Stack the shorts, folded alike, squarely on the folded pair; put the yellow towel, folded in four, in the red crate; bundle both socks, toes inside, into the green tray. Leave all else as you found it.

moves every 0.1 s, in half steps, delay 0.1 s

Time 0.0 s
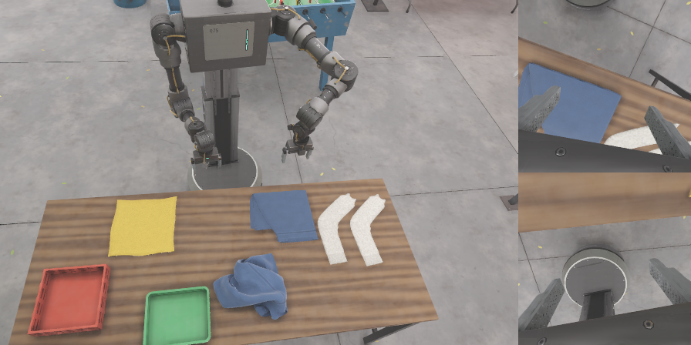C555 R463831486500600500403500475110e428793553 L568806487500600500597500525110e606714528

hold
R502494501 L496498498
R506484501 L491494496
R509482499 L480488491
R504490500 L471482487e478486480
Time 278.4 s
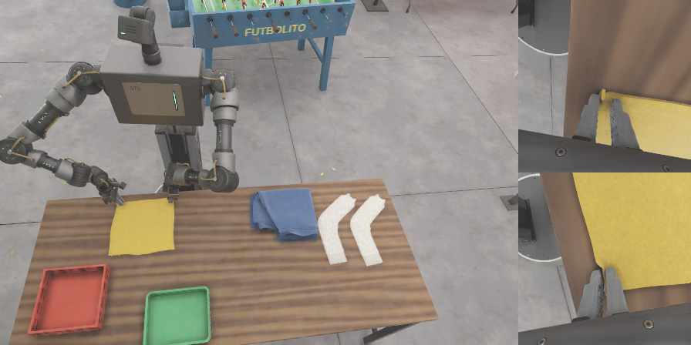C555 R364856448525597495513491401007e289759449 L420856455476597492513495401015e487766428

L501504492500500500493
L501504494500500500495
hold
L502504496
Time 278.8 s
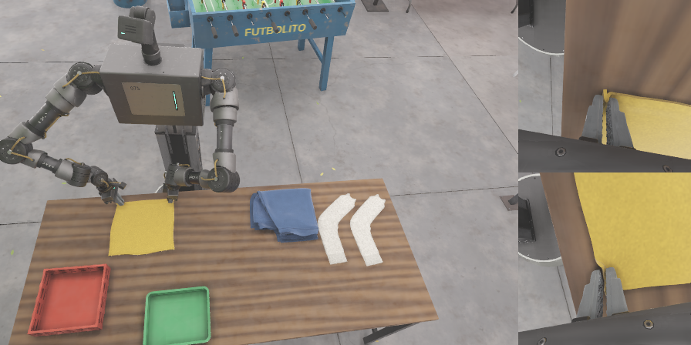C555 R364856448525597495513491401007e289759449 L420856454476597493513496401007e487766428

hold
hold
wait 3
R499500497 L502500496
R499496497502500501500 L502496496
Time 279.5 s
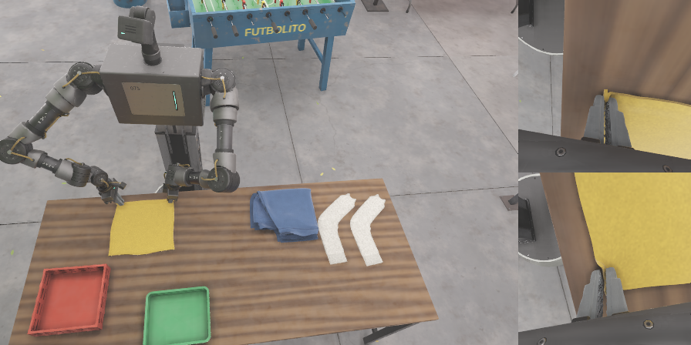C555 R364856448525597495513491401007e289759449 L420856454476597493513496401004e487766428

R500490496504500502500 L502490496
R501484494506500502495 L502484496
R501480494506500502500 L502482496
R500482496504500502500 L502482496501500498500
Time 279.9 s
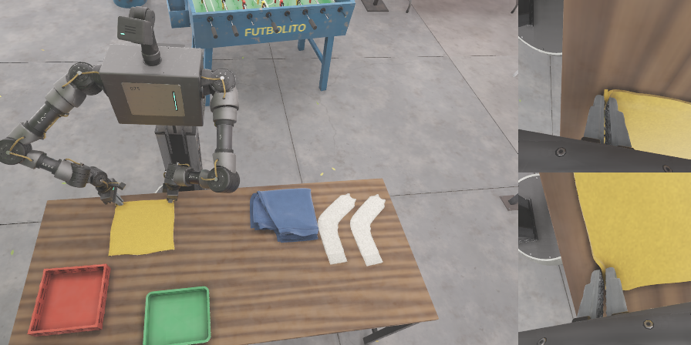C555 R363854447525597497513494401006e290757447 L420854453476597493513496401004e488765427

R500486496504500502500 L501486498
R499490497 L500490500
L500496500
hold
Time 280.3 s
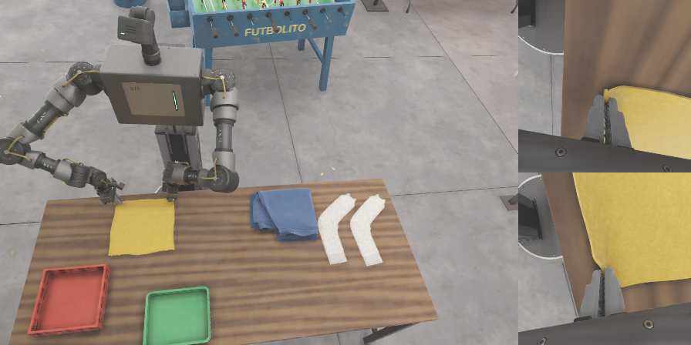C555 R363851446524597499513496401004e291755445 L420851452477597493512496401004e487762426

hold
R502494496 L502494496
R502486490502500501500 L502486490502500501500
R502474479 L504474480
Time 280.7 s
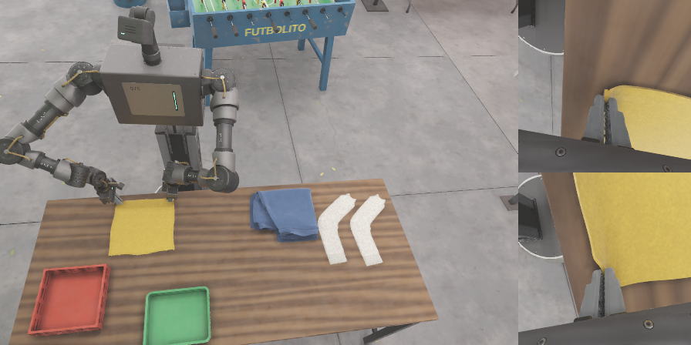C555 R363850446524597499513496401004e291754445 L420850452477597493512496401004e487762426

R502466470504500500500 L508464471504498500500
R502458464504500500500 L508458466
R502456464504500502500 L506456466504500500500
R503458462506500502500 L507458464506500501500e518452484
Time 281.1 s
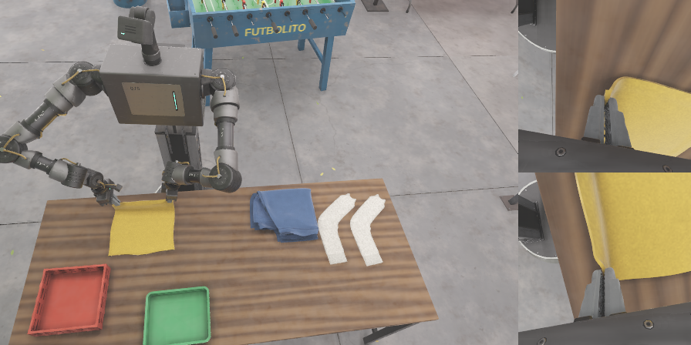C555 R364844440524597502513499401003e291749441 L421843447477597495513498401004e490755423

R504462460508500501500 L508462460506500501500
R505464457508500501500 L508464456508500501500
R504466456508500501500e517464475 L508466456508500501500
R504470454510500502500 L508470456508500501500
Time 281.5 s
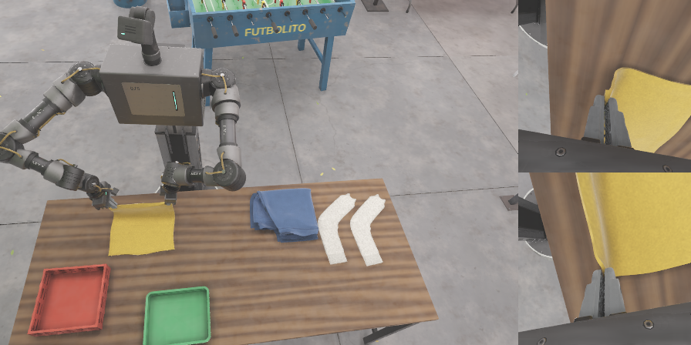C555 R365835432523597506513503401003e294742436 L423835438476597500513503401004e494746420

R505476452510500502500 L507476453511500500500
R504480450510500502500 L508480451511500500500
R503486447510500502500 L507486449511500500500
R505498448512500503500 L507500449510500502500
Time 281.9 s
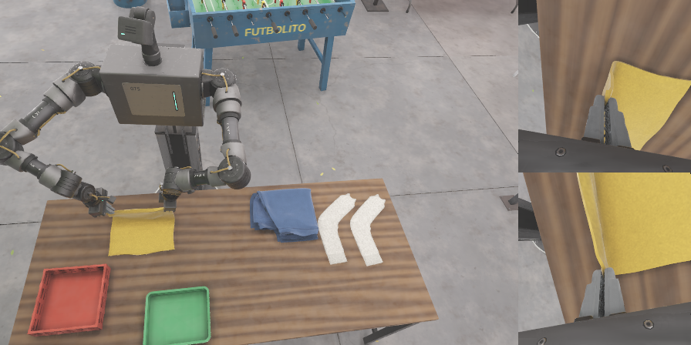C555 R366830422522597513513511401003e299736431 L424829428475597507513510401004e498740419

R506510450512500503500 L509512449512500503500
R506520450510500502500 L508520451513500501500e494500499
R504524450510500502500 L508524451511500500500
R502528453510500502500 L505528452509500499500
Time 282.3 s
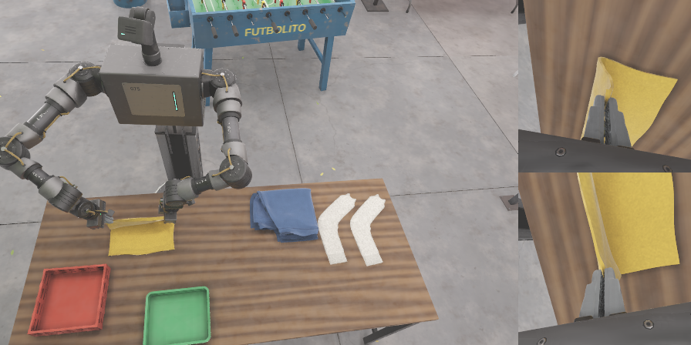C555 R367831411521595522512519403003e307736426 L426831418474595515512519403004e499740419

R503534458510500502500 L505534457509500499500
R502538460508500501500 L506536459508500501500
R504538460508500501500 L506538461508500501500
R504536460507500503500 L507540464509500499500
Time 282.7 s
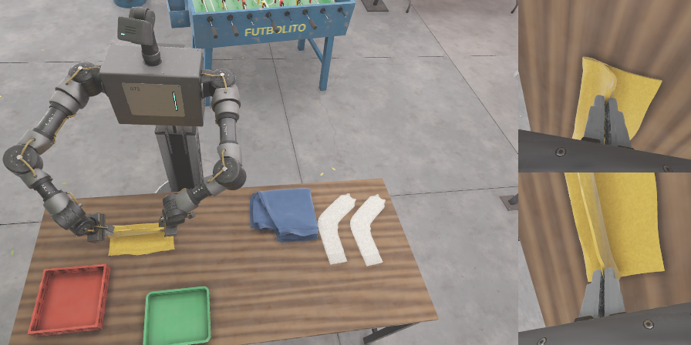C555 R368838401521593529512527404003e319740421 L426837408473594522512526404004e493743419

R502534464507500503500 L506536466509500499500
R501526472506500502500 L503526473
R502516481 L503516484503498499500
L503506493
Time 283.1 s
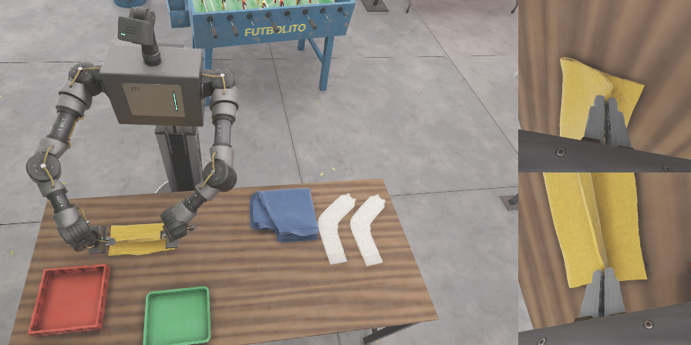C555 R369844395520592534512532406003e335745418 L428844401472592527512531406004e484747420

R498502499 L501502498500500500500
hold
hold
R502504496502500501500 L503504499
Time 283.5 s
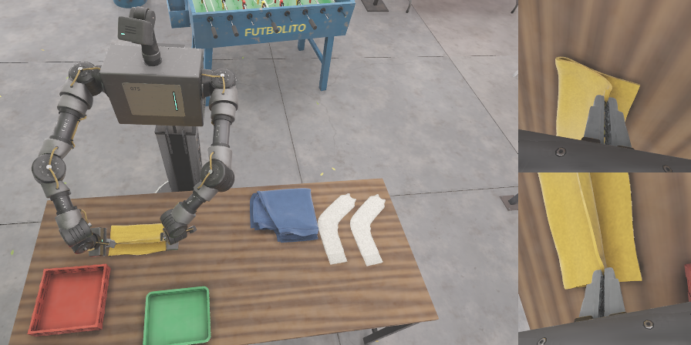C555 R369846393520592534512532406003e337746418 L428846400472592527512532406004e483748420

R501510492 L503510497
R504516486 L503518493503500499500
R503522482502500501500 L502522490
R502526479 L502524490503500499500
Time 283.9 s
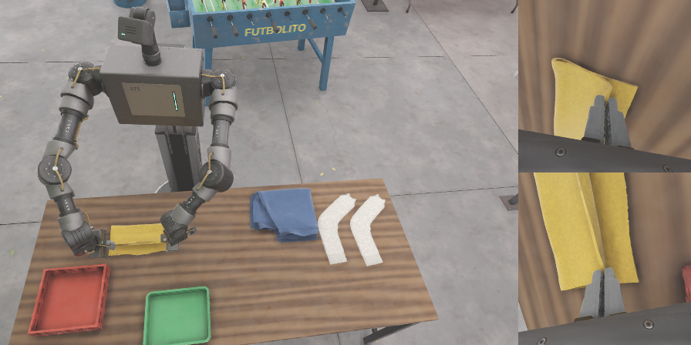C555 R369847392520592535512533406003e342748418 L428847399472592528512532406004e481749420

R502524479 L503524488
R503518484 L502518490
R503512488 L502512494500500500500
hold
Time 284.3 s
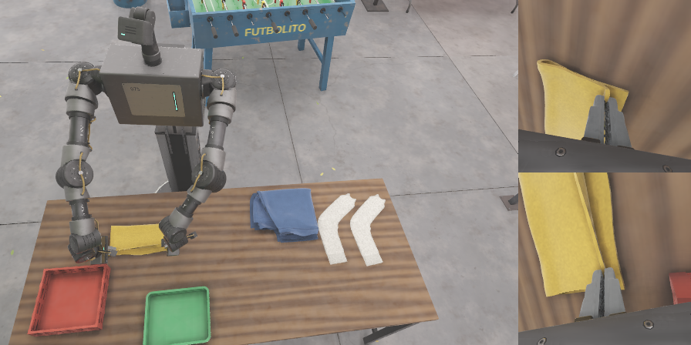C555 R370852387520591536512534407003e356755420 L428852396472591529512534407004e474753422

hold
hold
R500500496502500501510 L502500496500500500510
R501498494502500501515 L503498493500500500514
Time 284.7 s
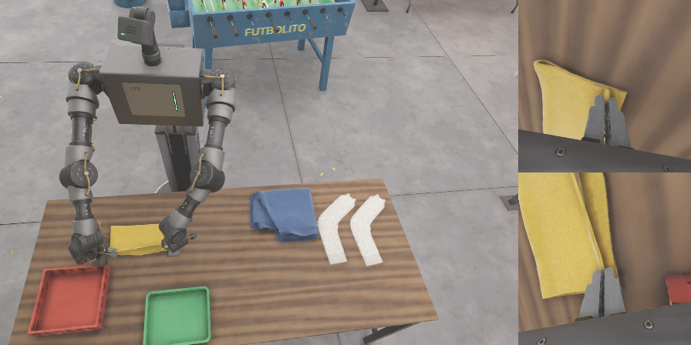C555 R370853387520591536512534407003e357756420 L428853396472591529512534407004e473753422

R501498494 L503498493
R501498492500500500518 L501498492500500500523
R501498492e500496500 L499498491
R501498494500500500508e495490496 L499498491500500500532
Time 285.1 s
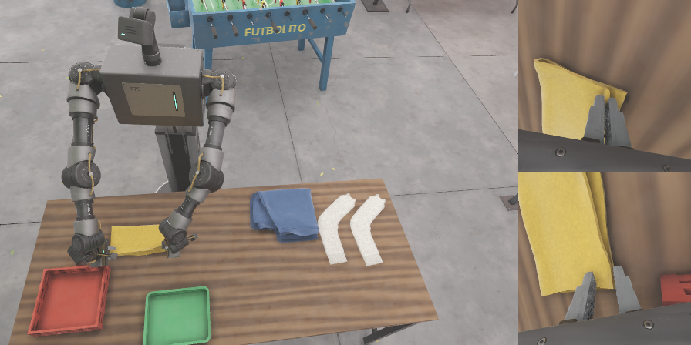C555 R370853385519591536512535407028e359757421 L429853395472591529512534407004e472753422

R502498494 L499498493
L501498494
hold
hold
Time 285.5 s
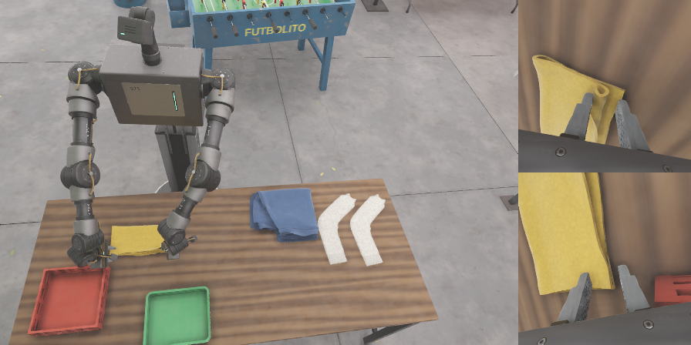C555 R371853384519591536512535407036e359756421 L429853393472591529512534407036e469753423

R500498500 L500500500
hold
hold
hold
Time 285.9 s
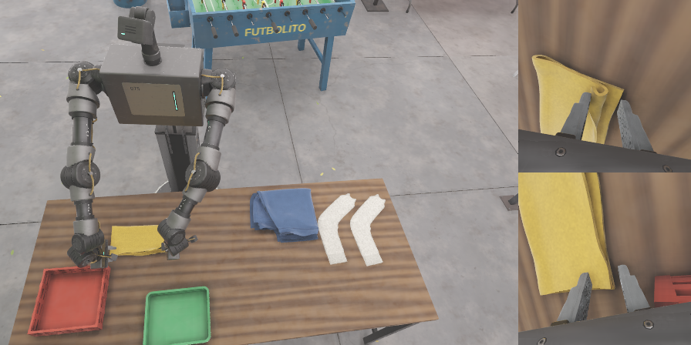C555 R371852384519591536512535407036e359756420 L429852393472591529512534407036e469753423

R500496500 L501502498498500499500
R499490502 L502502496496500498500
R499482502 L501504492494500499500
R501476503498500499500 L501504487490500498500
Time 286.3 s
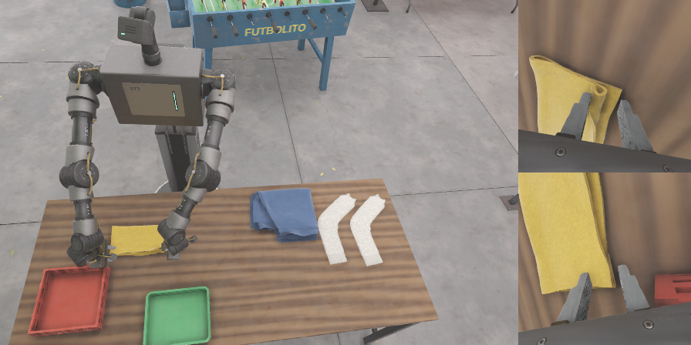C555 R371851384519591536512534407036e359755420 L429853392472592528512532406036e469753423

R499474506 L503504482487500499500
R497472507498500499500 L504502476487500499500
R496474514496500500500 L502500475487500499500
R496474516494500499500 L502496475487500499500
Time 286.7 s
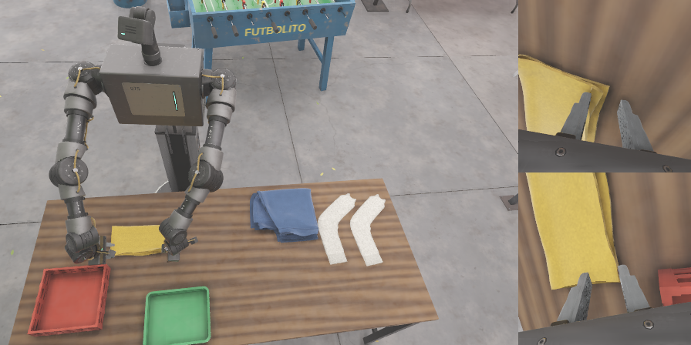C555 R371846385520592535512533406036e353748417 L430854388473594520513524404036e472753422

R495474517492500499500 L503494477487500499500
R495476517492500499500 L502492479488500497500
R497476516492500499500 L502488486488500497500
R497476516493500497500 L501480494487500499500
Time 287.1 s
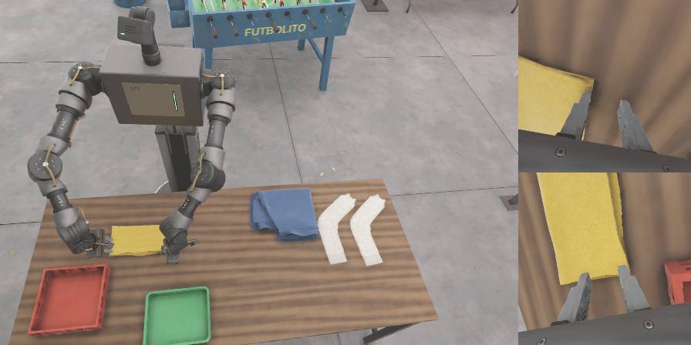C555 R369841389520594529512527404036e336741417 L430852383475596511513515402036e474751421

R497476518493500497500 L501472498487500499500
R497476518492500499500 L500468500487500499500
R496478516492500499500 L499470502487500499500
R496480516494500499500 L499472502487500499500
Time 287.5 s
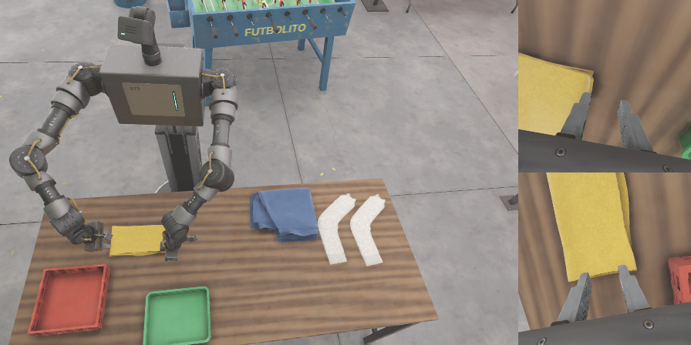C555 R369836392521595523512521403036e324737419 L430847383476597502513505401036e482747420

R497484512496500500500 L498480504492500499500
R499490508496500498500 L499488502496500500500
R498494504 L500494500
hold
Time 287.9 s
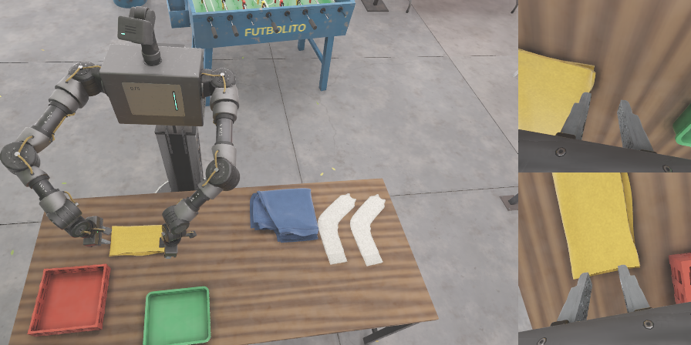C555 R368833394522596519512517402036e318735421 L430843383476597496513500401036e488744419

hold
hold
R509500504499504502500 L501498503500504500500
R519498510499510502500 L503494508501510498500
R536496517497518501500 L506490511499518497500e503480497
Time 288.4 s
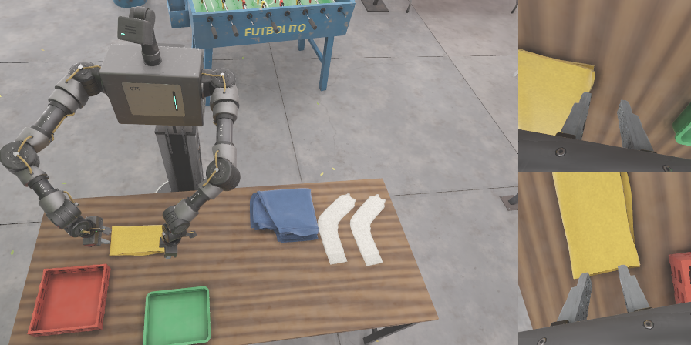C555 R369833394522596519511517402036e317735421 L430843383476597497512500401036e488743419

R548496525496526500500 L506486516499526497500e504476495
R555496528495530502500 L507484518499530497500e506476496
R557494529495530502503 L508484521501532498500e504478495
R560492528495530502500 L509484519501532498500e505474498
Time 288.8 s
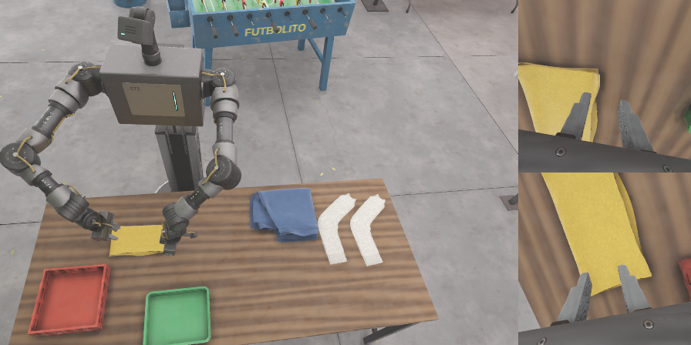C555 R378832399523596513494514401036e317737422 L431840386478597500495499400036e489739418

R559496530495532502500 L509484519499530497500
R561494530496532500500 L507482520499532497500
R559494530496532500500 L509482519499532497503
R559494530495532502500 L509484519501532498500
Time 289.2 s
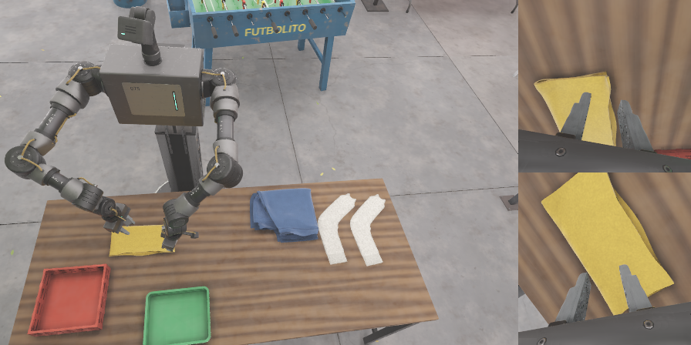C555 R389831404524597504474511404039e320740421 L433837390479598504475499403036e490734417

R558496531495532502500 L509484519501532498500
R559494530495532502500 L509482519499532497500
R559494530495530502500 L508482521499532497500
R557494529495530502500 L507482518499530497500
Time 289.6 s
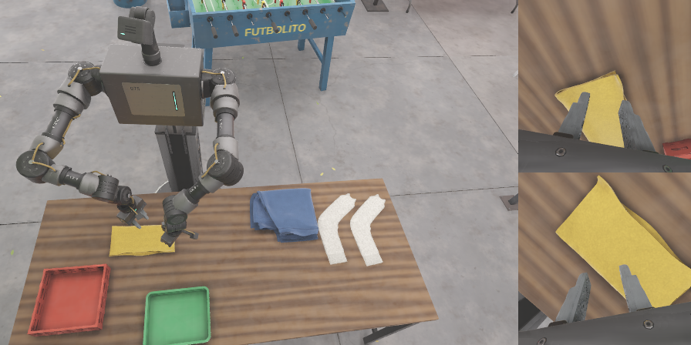C555 R403830411522597494450506414039e329744419 L435833394483598509450499413039e490729416

R557494531495532502500 L507484518501530498500
R555494530495532502500e580500491 L509484519501530498500
R552494526495528502500e580490491 L510486517499528497500
R540496519495520502500e566488493 L505488513498522499500
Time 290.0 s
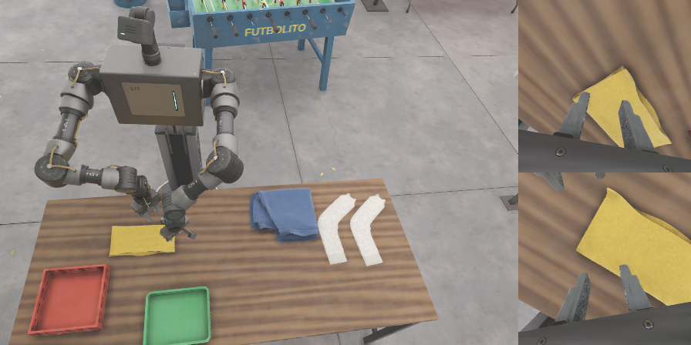C555 R413828417519597487433503425039e344745417 L436830398486598511434499425039e490725416

R525498513497514501500e545492497 L503492508500514500500
R510498507e520498500
L500498500501502498500
hold
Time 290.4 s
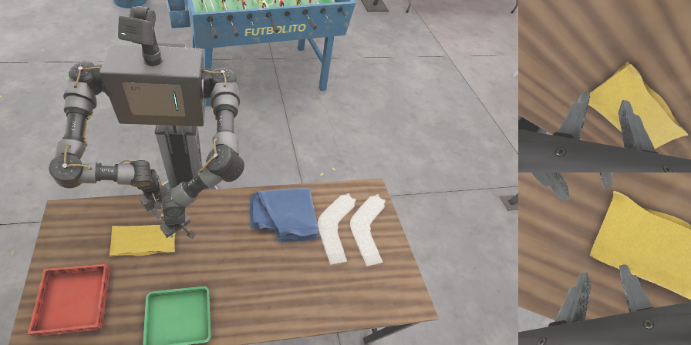C555 R421828421516597482424500435039e354744416 L438828400488598513424499435039e490722416

L500500500500500500500
B500500499
B502500492
B505500479
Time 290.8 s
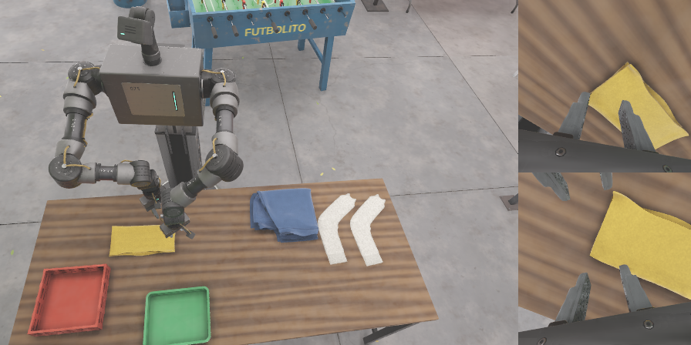C555 R421828421516597482424500435039e354744416 L437828400489599513424500435039e489722416

L496500498 B509500464
R494502498 L493502497 B512499450
B515499439
L496500500 B516499434
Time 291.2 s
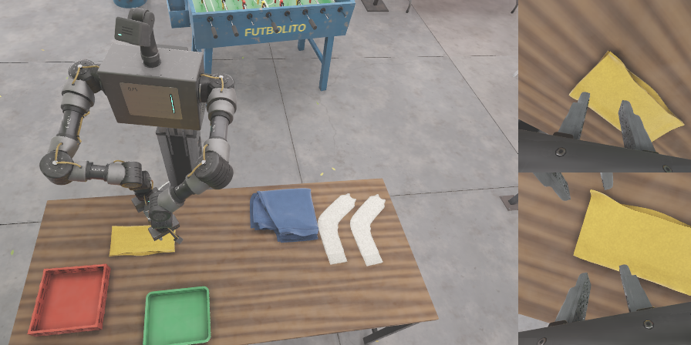C555 R410828417513597480417500443039e343744419 L424828395490599514418499443039e477722405

R497500501500502500500 B517499431
L501498503 B517499429
B516499434
B515499442
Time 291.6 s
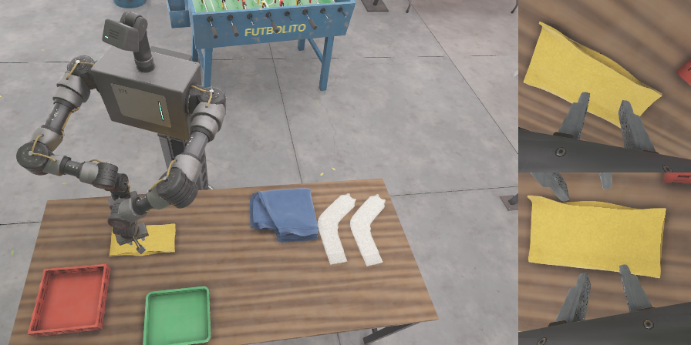C555 R386828414509597478407500463039e321744430 L396828389493599516408500462039e450722388

B512499451
R504498502 B509500463
B505500479
R506498501 L506498501
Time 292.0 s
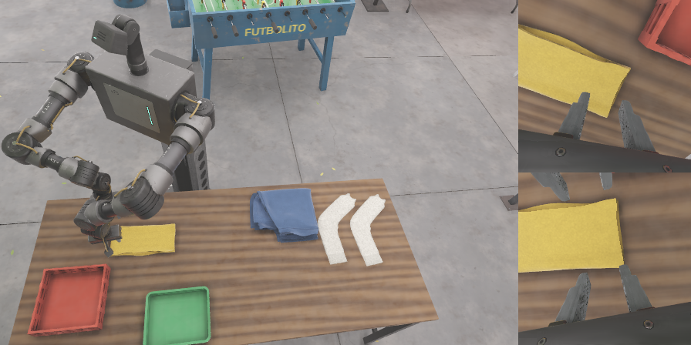C555 R368828414506597477403500477039e308744440 L374828388496599517403500476039e428722379

hold
R504500500500498500500
hold
hold
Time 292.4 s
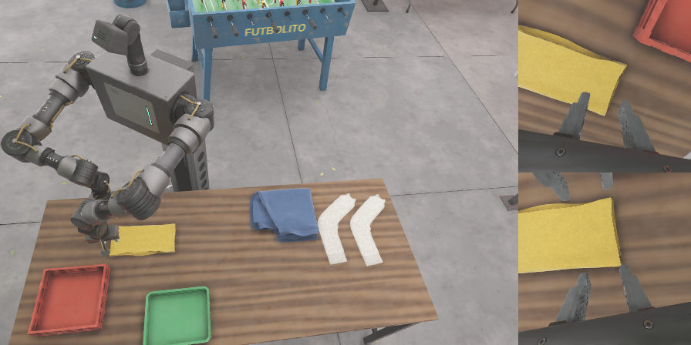C555 R368828415505597477402500478039e307744441 L373828389496599517403500478039e426722379

R496508498501502498500 L496508500501502498500
R497516497499502497500 L494516499
R493532495500504496500 L492532499500504496500
R491544492499508493500 L486544496499508491500
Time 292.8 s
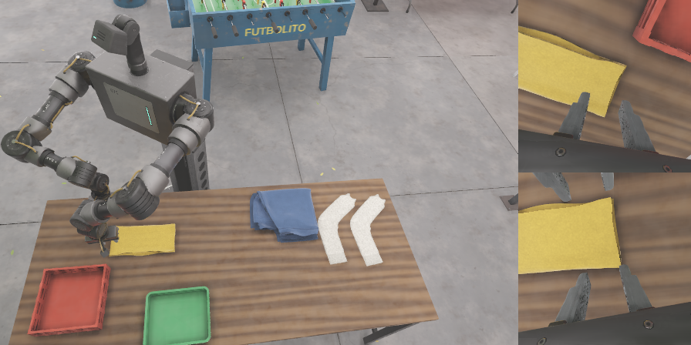C555 R368829414506597477402501479039e306745442 L372829388497598517402501479039e425724379

R487552490500510489500 L480552496500510489500e447550534
R485554489500508489500 L480554496499508491500e453558534
R487554490499506491500 L484554497499506491500e453558539
R492554492499506493500 L488554497499506491500e453562545
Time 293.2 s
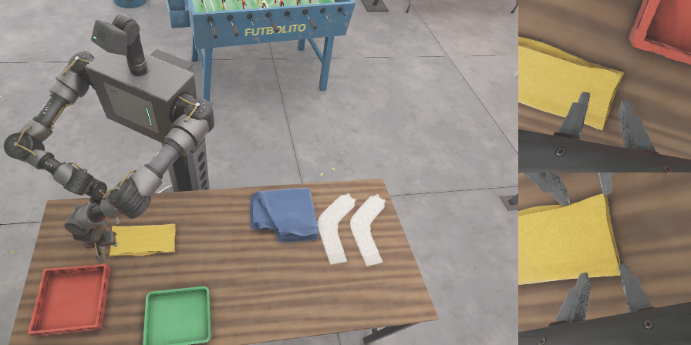C555 R365840412511597477402507484039e302754447 L369840388504598517401507484039e415733386

R497552497498504495500 L492554499e468562541
R498550499500502496500 L498552499499502497500e479558534
R500538500 L501538498e485542524
R500524500 L500524500e489528515
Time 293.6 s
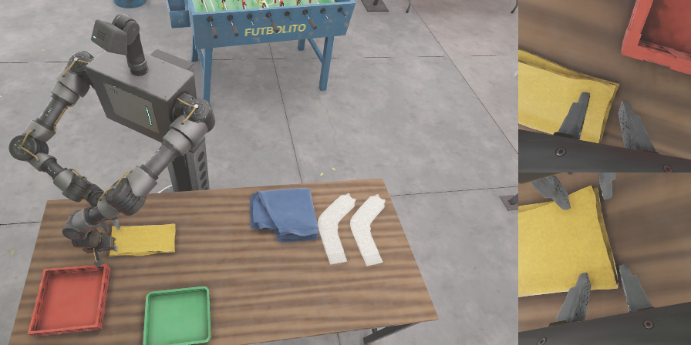C555 R364851411514596476401511487039e301761452 L367851387509598517402512487039e408746394

R502512501 L500512500
hold
hold
hold
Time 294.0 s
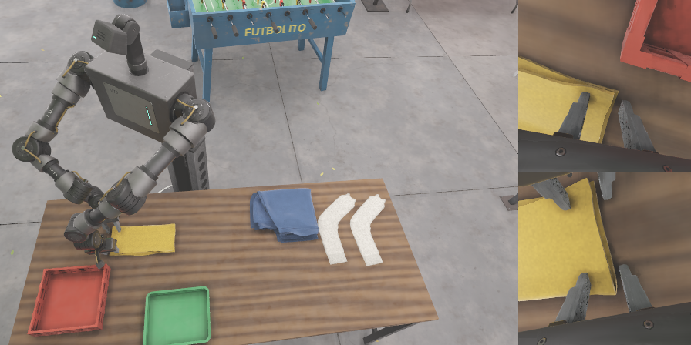C555 R364855411515596476402512487039e302763453 L367855387509598517401512487039e407750396

L500500500501500498500
R500504500 L500504500
R500508500 L500508500
R500510500 L500508500
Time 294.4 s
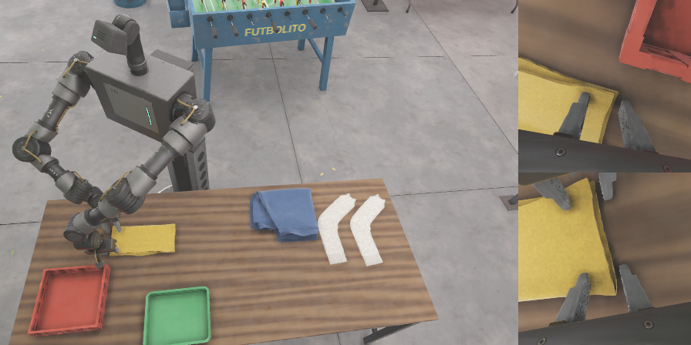C555 R364855411515596476402512487039e302763453 L367855387510598517402513487039e406750397

R500510500 L502508501
R500510500 L502508501
hold
R500508500
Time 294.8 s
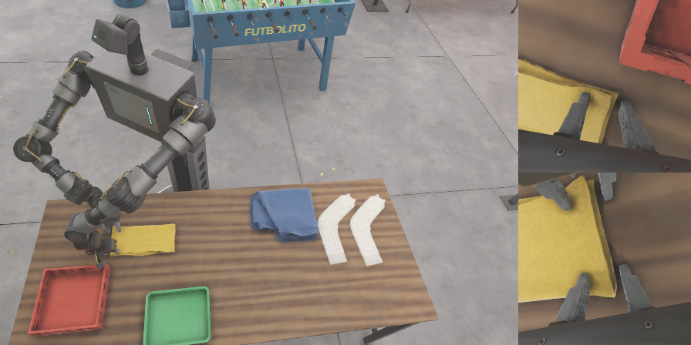C555 R364856411515596475402512487039e302764453 L367856387510598517402512487039e405751398

R500506500
R500506500501500498500
hold
hold
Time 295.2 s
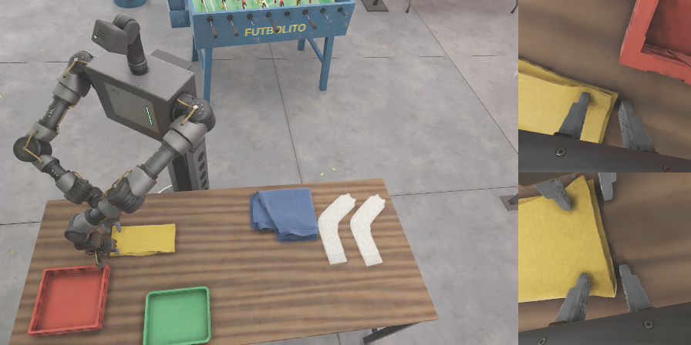C555 R364856411515596476402512487039e302764453 L367856387510598517402512488039e405751398

R502506501501500498494 L503506499500500500494
R504504502 L504504500501500498500
R506504501502500496488 L508504501502498496488
R508504501502500494500 L508504501500498496500
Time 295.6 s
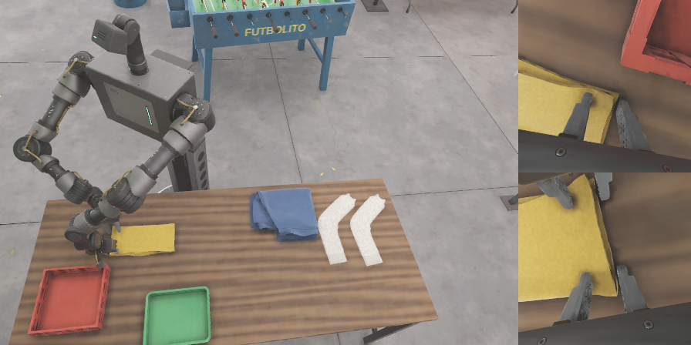C555 R364856411516596476402513487028e302764453 L368856387511598517402513487028e405751398

R508504501502500494493 L508504501500500496494
R510504502500500496500 L508504501500500496500
R508504501500500496494 L508504501502500496493
R508504501502500494500 L508504501502500496500
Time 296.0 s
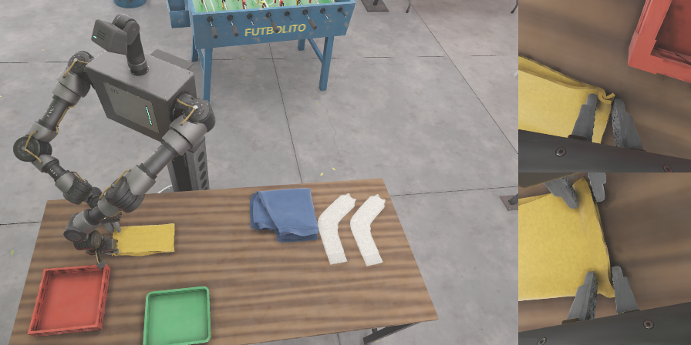C555 R366856411519595476402516487016e301765454 L369856387514598517402516487017e404752399

R508504501502500496492 L509504499500500496492
R508504501502500496492 L509504499500500496493
R506504502 L507504499501500498494
L505504498501500498494
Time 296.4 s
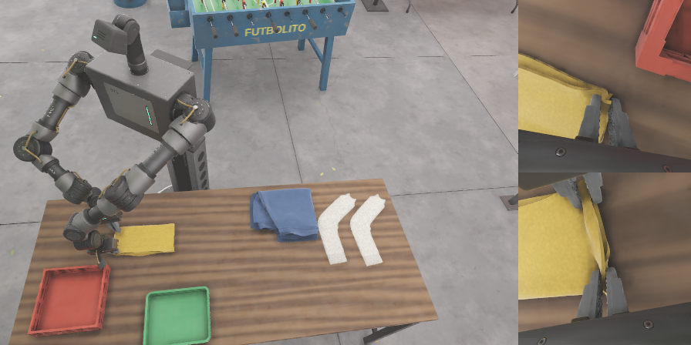C555 R367856412522595477403520488007e301765454 L370856388516597518403519487012e403752400

R502506501 L505504498500500500494
hold
hold
hold
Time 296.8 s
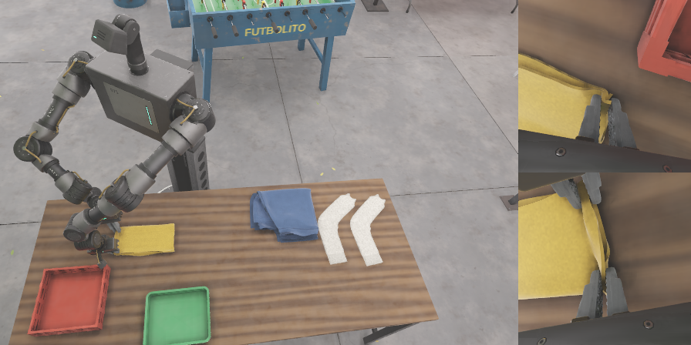C555 R368856412522595477403520488007e301765454 L371856388516597518403519487012e404752400

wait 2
R502502501 L503502499
R502496501501500503500 L503498497499500502500
R502490501499500506500 L505490498498500504500
R504482502499500508500 L505480498499500506500
